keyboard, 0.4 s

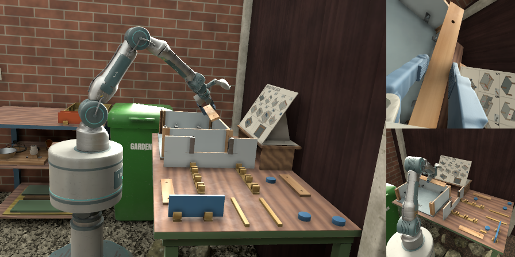R 134 305 1864, 43 63 64, 79 -61 6, 47. Base. Camera 1312, 2 23 97, 100 -7 0

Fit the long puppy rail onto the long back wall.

> d6 f57 w21 i1 q3 l3 x5
